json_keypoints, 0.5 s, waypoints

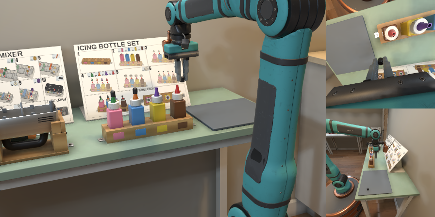R 501 -161 161, 0 -1 -100, 39 92 -1, 15. Camera -494 848 506, 70 -64 -31, -68 -73 -4
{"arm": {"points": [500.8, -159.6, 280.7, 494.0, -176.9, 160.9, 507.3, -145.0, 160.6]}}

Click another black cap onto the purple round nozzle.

{"arm": {"points": [490.1, -29.7, 323.2, 485.9, -38.9, 203.2, 493.7, -20.5, 203.2]}}
